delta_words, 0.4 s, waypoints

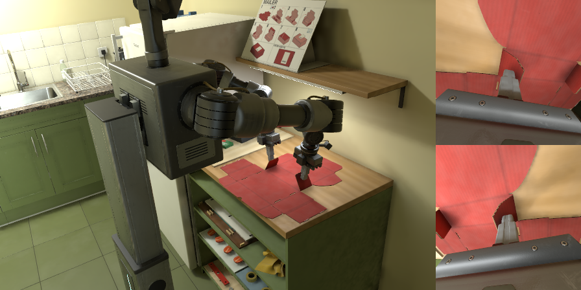R 283 787 1285, -10 98 14, 53 17 -83, 0. L 172 788 1457, 9 98 -15, 52 -17 -83, 0. Base. Camera 843, -4 43 90, 100 8 0

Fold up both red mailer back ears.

R left 3 down 5 away 3 tipaway 0 L right 2 down 5 near 4 tipaway 0 open 1 B500500500
